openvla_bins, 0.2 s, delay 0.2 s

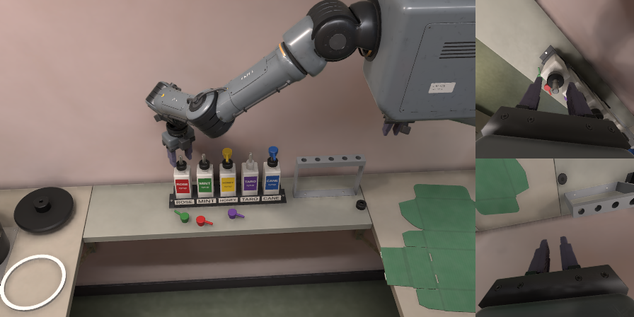R 504 -93 1576, -3 51 86, -100 4 -6, 24. L -190 0 1596, -1 71 70, 80 -42 44, 49. Base. Camera 1336, 1 -71 -70

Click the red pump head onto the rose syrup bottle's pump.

128 128 128 128 128 128 66 154 141 108 128 121 122 133 128 128 128
